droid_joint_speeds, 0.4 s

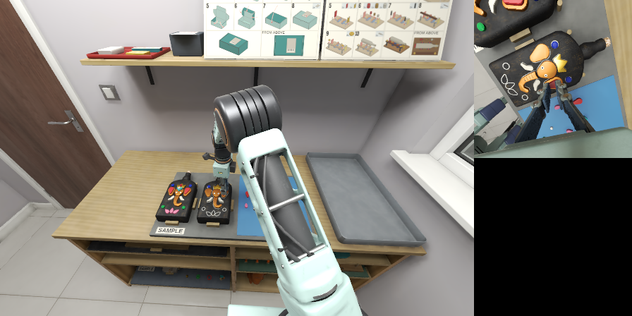R joints -32 44 -11 90 12 47 -67, 532 224 107, 0 1 -100, 99 -14 0, 14. Torso joints 388. Base. Camera 4 139 735, 77 4 -64, 5 -100 0

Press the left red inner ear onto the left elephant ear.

[0.17, -0.12, 0.01, -0.01, -0.06, 0.12, -0.16, 0.64, 0.000, 0.000, 0.000, 0.000]
